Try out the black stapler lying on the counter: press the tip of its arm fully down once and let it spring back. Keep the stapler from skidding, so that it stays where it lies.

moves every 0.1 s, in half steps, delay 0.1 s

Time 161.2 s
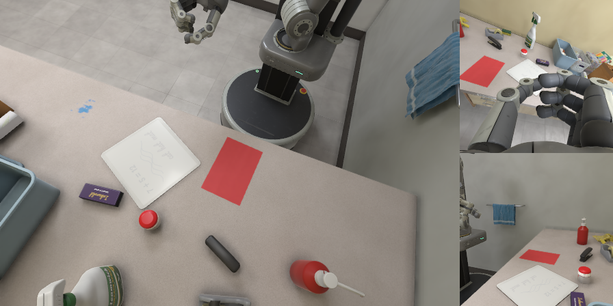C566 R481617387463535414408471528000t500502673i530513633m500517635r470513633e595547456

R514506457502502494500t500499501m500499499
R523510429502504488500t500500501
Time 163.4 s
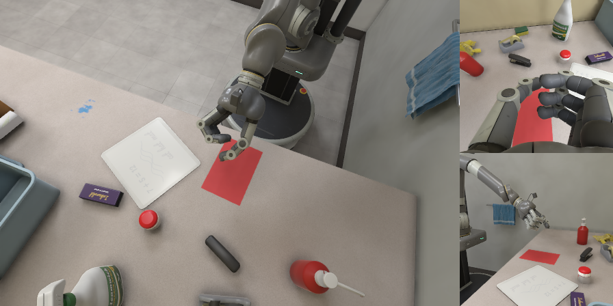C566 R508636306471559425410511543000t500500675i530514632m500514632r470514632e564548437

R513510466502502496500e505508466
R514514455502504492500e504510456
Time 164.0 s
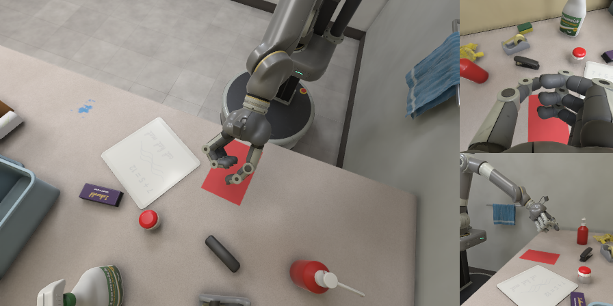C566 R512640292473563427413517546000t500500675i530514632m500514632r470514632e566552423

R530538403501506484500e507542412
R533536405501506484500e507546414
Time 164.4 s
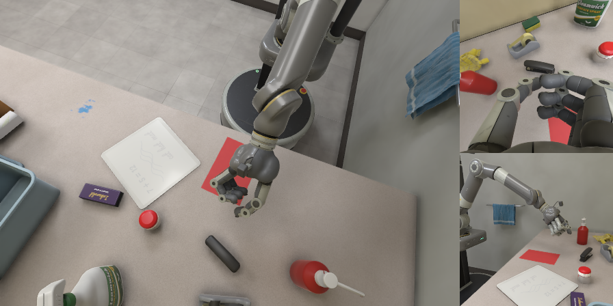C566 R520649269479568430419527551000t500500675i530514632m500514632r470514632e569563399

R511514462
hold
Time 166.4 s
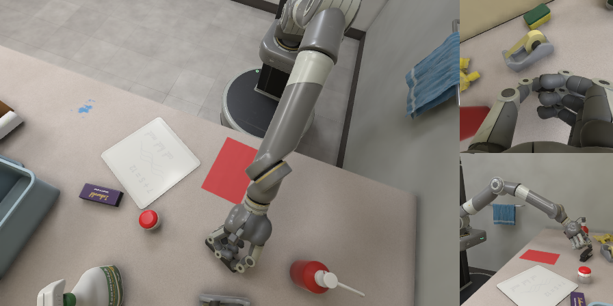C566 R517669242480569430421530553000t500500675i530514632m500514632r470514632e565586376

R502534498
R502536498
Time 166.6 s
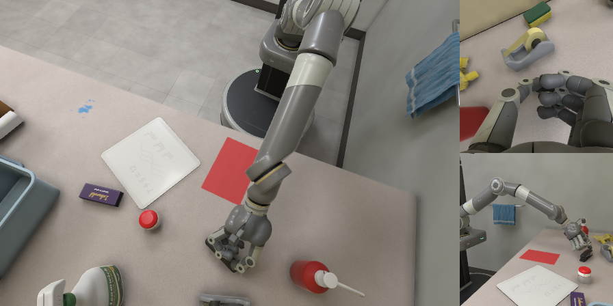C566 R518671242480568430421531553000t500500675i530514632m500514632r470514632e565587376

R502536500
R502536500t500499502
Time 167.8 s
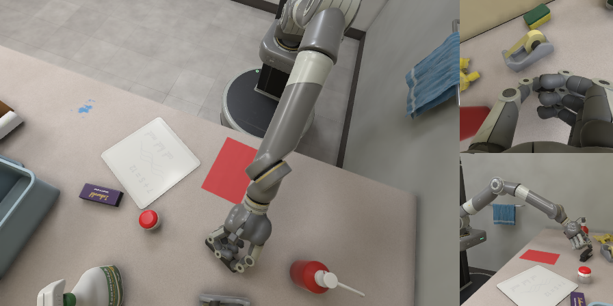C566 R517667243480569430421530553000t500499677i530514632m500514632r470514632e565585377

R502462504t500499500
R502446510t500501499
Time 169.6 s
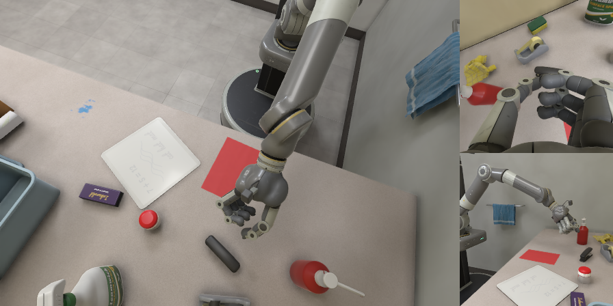C566 R522646261480569431421530553000t500500676i530514632m500514632r470514632e572566395

hold
hold
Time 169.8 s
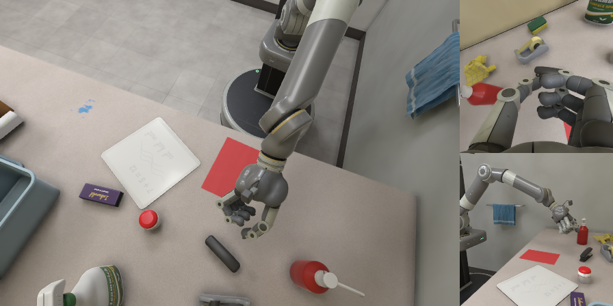C566 R522646261480569431421530553000t500500676i530514632m500514632r470514632e572566395

done
